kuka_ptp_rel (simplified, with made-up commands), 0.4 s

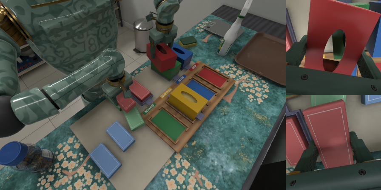R joints 95 24 -95 116 -131 104 60, 397 -53 96, 0 0 -100, 1 -100 0, 56. L joints 98 59 -85 134 128 -113 96, 374 224 163, -1 0 -100, 28 96 0, 82. Torso joints 265. Base. Camera 701 -209 609, -41 38 -83, 71 71 -2

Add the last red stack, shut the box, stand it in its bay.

R: PTP_REL {A1 -0.75, A2 -9.12, A3 0.41, A4 -5.65, A5 -0.48, A6 0.86, A7 3.05}
R: GRIP(49.4)
L: GRIP(72.1)
